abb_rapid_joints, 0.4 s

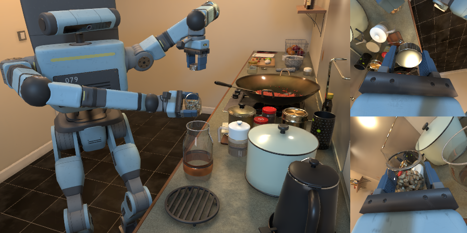R joints 93 -10 -107 85 -17 -39 -23, 551 336 254, 54 84 0, 64 -41 -65, 63. L joints -17 120 32 118 121 -87 145, 448 398 380, 0 0 -100, -96 -26 0, 52. Torso joints 340. Camera 1445 -132 640, -84 36 -40, 41 91 -3
T_ROB_R: MoveAbsJ [92.6,-9.9,-106.6,84.6,-16.8,-39.5,-22.6], vmax, fine, tool0;
T_ROB_R: g_MoveTo 62.5;
T_ROB_L: MoveAbsJ [-16.7,120.3,32.2,117.9,121.3,-86.9,145.3], vmax, fine, tool0;
T_ROB_L: g_MoveTo 51.9;
Set_torso [339.8];

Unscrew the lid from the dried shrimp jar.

T_ROB_R: MoveAbsJ [86.7,-11.0,-101.6,79.2,-17.7,-35.1,-16.2], vmax, fine, tool0;
T_ROB_R: g_MoveTo 52.9;
T_ROB_L: g_MoveTo 42.0;
